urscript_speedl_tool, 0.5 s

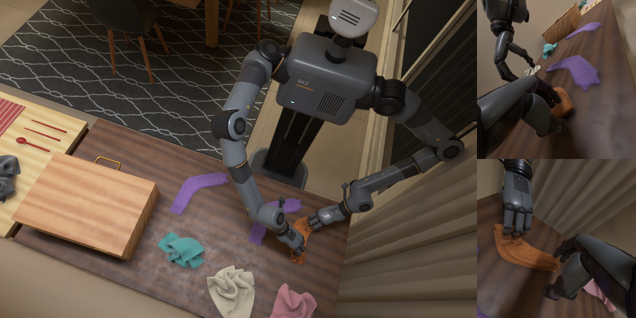R 291 1178 242, 1 100 -2, 87 -1 -50, 60, tips 17 8 123, 27 85 125, 6 85 124, -16 85 121. L 436 1248 349, -17 98 -6, 93 18 34, 34, tips 17 -22 123, 26 -72 124, 6 -73 124, -15 -72 121. Base. Camera 2074, 7 89 45, 100 -8 0

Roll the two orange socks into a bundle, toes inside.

speedl(in_tool([0.000, 0.000, 0.000, 0.00, 0.00, 0.00]), a=5) # right
rq_move(94) # right
set_thumb([0.000, 0.000, 0.000]) # right
set_index([0.000, 0.000, 0.000]) # right
set_middle([0.000, 0.000, 0.000]) # right
set_ring([0.000, 0.000, 0.000]) # right
speedl(in_tool([-0.001, 0.000, 0.010, 0.02, 0.00, 0.00]), a=5) # left
rq_move(160) # left
set_thumb([0.000, 0.000, 0.000]) # left
set_index([0.000, 0.000, 0.000]) # left
set_middle([0.000, -0.002, 0.000]) # left
set_ring([0.000, 0.000, 0.000]) # left
set_base([0.000, 0.000, 0.000])
